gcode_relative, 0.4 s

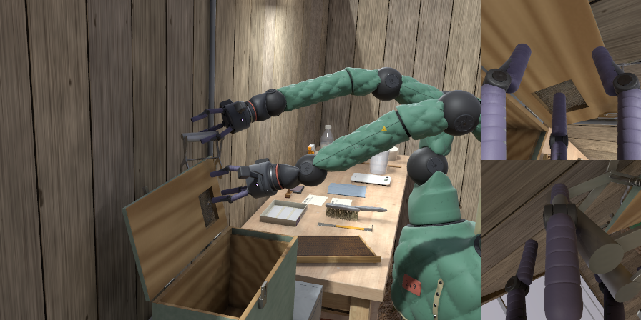R 676 -415 1474, 95 -3 -30, -30 1 -95, 62. L 701 -214 1369, 67 -68 -31, 22 -22 95, 63. Camera 1268 1025 1800, -44 -86 -25, -90 44 3

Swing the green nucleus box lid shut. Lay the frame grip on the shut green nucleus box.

T1 G91 G1 X-20.3 Y19.5 Z8.5 A0.0 B0.0 C0.0 S41.0
